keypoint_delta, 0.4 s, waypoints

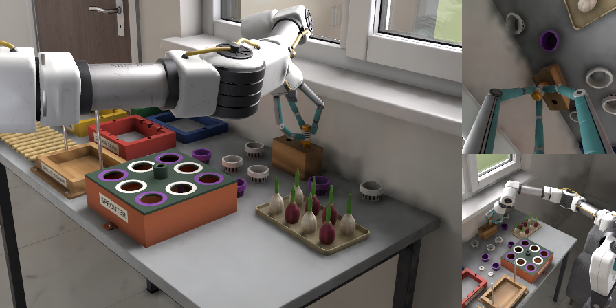R 177 491 1336, 39 86 33, -89 25 39, 19, tips 0 -16 199, 14 8 199, -13 9 200. Base. Camera 605, 0 38 92, 100 0 0

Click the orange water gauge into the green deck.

R482459485505487520532482510t500508498i492495497m511493496 B500500500
